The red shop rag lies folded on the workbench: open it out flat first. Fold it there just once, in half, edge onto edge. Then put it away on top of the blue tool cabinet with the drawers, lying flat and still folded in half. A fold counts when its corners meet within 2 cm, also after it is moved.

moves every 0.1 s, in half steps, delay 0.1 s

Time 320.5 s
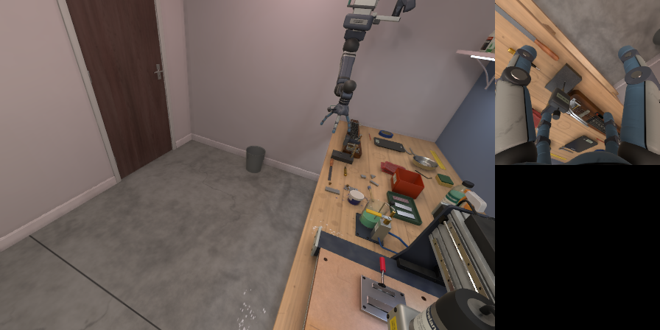C534 R655624562500600500543500590150t500414647i586500647m500586647r414500647e673580623

hold
Ri503500499r497500499
Ri511500495r489500495
Ri517500491r483500491
Ri519500489r481500489
Ri516500489r484500489
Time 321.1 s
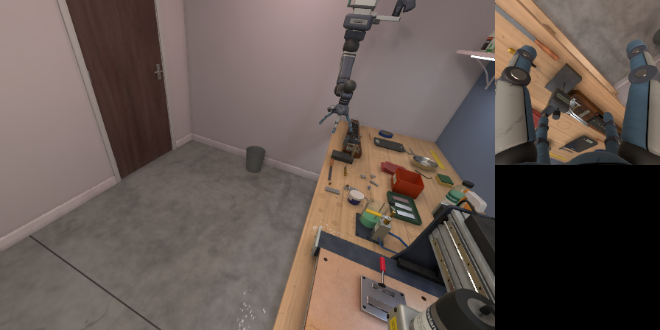C534 R655624562500600500543500590150t500414647i598500641m500586647r402500641e673580623

Ri512500491r488500491
Ri508500493r492500493
Ri505500496r495500496
hold
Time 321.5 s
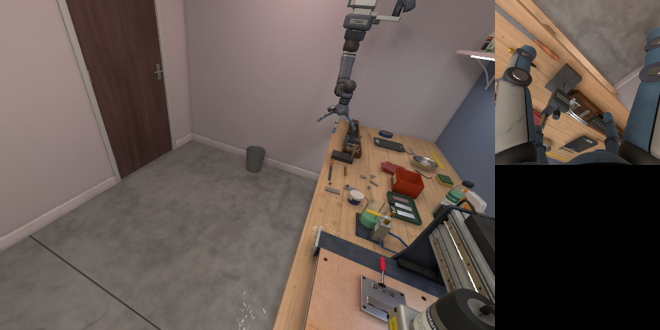C534 R655624562500600500543500590150t500414647i613500630m500586647r387500630e673580623

B500497503
B501487512
B502475523
B504463534
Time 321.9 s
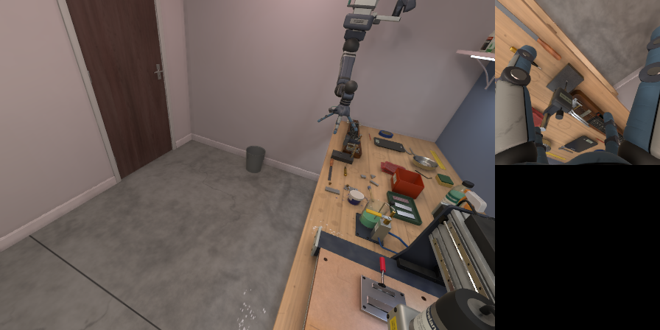C534 R657624558500600500541500591150t500414647i615500629m500586647r385500629e673580621

B505453543
B506446551
B507441555
B508438558
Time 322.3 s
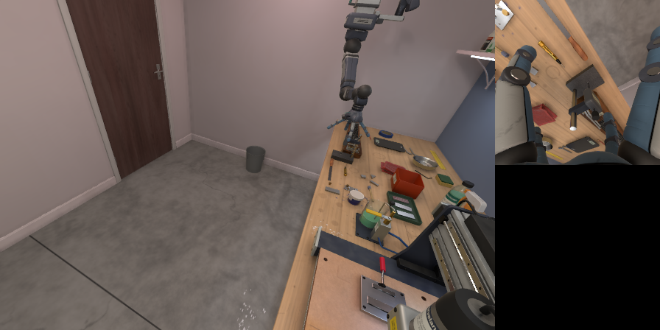C534 R667624534500600500528500596150t500414647i615500629m500586647r385500629e674580601

B508439558
B507442555
B506447550
B505454543
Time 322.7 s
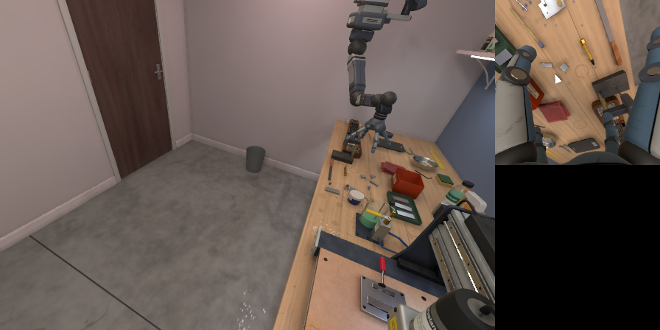C534 R685624506500600500510500599150t500414647i615500629m500586647r385500629e680580573

B504463534
B503475524
B502487513
hold
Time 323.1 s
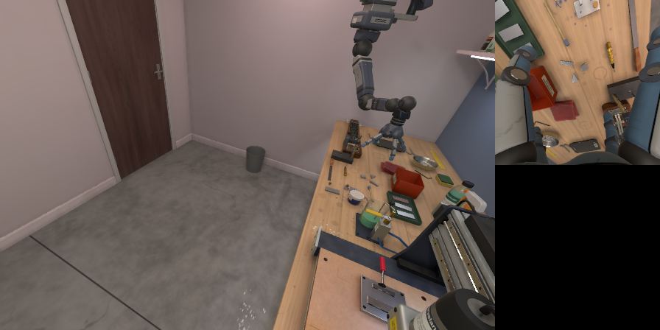C534 R696624492500600500501500600150t500414647i615500629m500586647r385500629e686580556

hold
hold
hold
hold
R524508519492526498500t500504500m500497500
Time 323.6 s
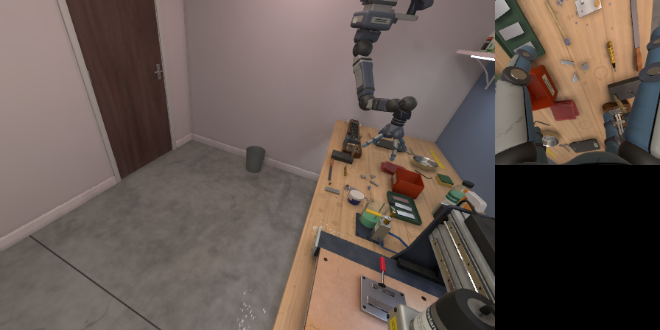C534 R697624492500600500501500600150t500414647i615500629m500586647r385500629e687580556

R547518539484550496500t500507500m500493500
R557526551490560494500t500510500m500491500
R559524548498566494500t500510500m500490500
R561522548504568494500t500509500m500490500
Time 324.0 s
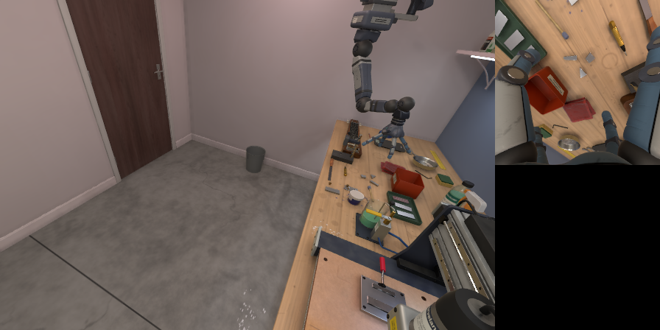C534 R705627499501600493531507595141t500421647i615500629m500579647r385500629e689587565

R561524548506566494500t500507500m500489500
R561524548506566496500t500505500m500489500
R561522548508568498500t500505500m500489500
R561524548508568500500t500506500m500489500
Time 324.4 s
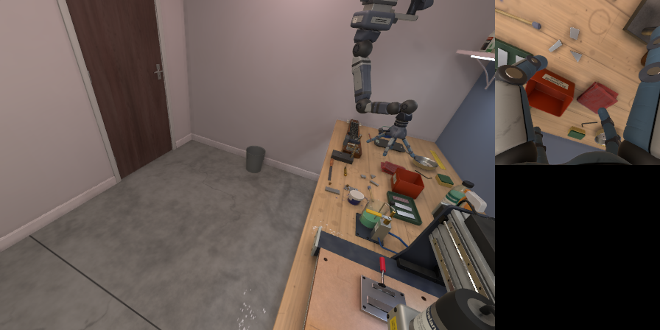C534 R719632510502600495574502567118t500432647i615500629m500566647r385500629e694590572

R561524548508566500500t500507500m500489500
R561524550506566500500t500508500m500489500
R559522548502568500500t500508500m500489500
R559522548500568498500t500508500m500489500
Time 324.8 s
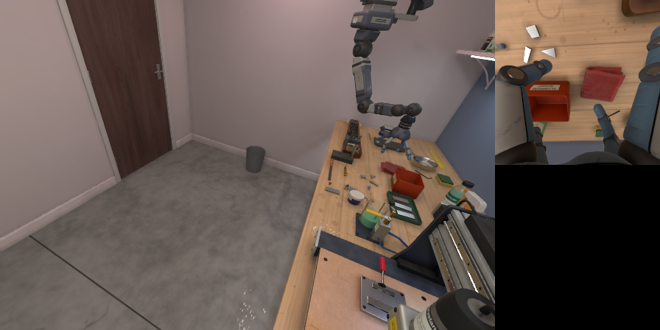C534 R732637521500600500598500522096t500440647i615500629m500552647r385500629e699591577

R561524550500566498500t500507500m500488500
R561524550500566500500t500508500m500488500
R561522548500566500500t500509500m500488500
R553520541500560498500t500510500m500488500
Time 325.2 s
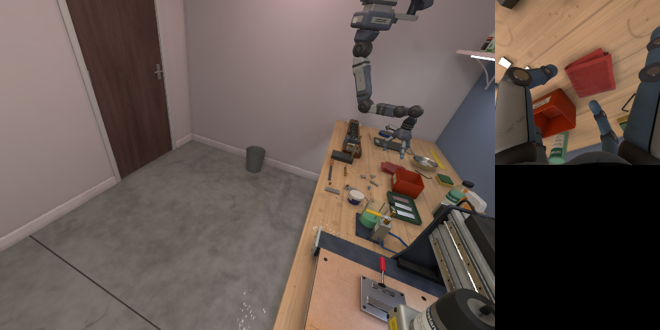C534 R745643532499600500596501471073t500450647i615500629m500539647r385500629e703592582

R543516535500550498500t500510500m500494500
R525510521502530498500t500511499m500495499
Rt500511499
Rt500505499
